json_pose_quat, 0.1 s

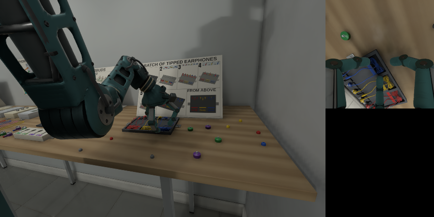R 290 324 26, 9 -3 -100, -99 4 -10, 53, tips 0 -34 141, 30 17 140, -31 18 141. Base. Camera 195 -172 255, 20 93 -30, 97 -24 -10
{"arm": {"position": [0.290, 0.324, 0.026], "rotation": [0.024, -0.693, 0.720, -0.044], "gripper": 0.053, "thumb": [0.000, -0.034, 0.141], "index": [0.030, 0.017, 0.140], "middle": [-0.031, 0.018, 0.141]}, "base": [0.000, 0.000, 0.000]}

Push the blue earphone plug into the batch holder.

{"arm": {"position": [0.294, 0.331, 0.040], "rotation": [0.085, -0.602, 0.794, 0.003], "gripper": 0.033, "thumb": [0.000, -0.026, 0.136], "index": [0.020, 0.011, 0.136], "middle": [-0.021, 0.012, 0.136]}}
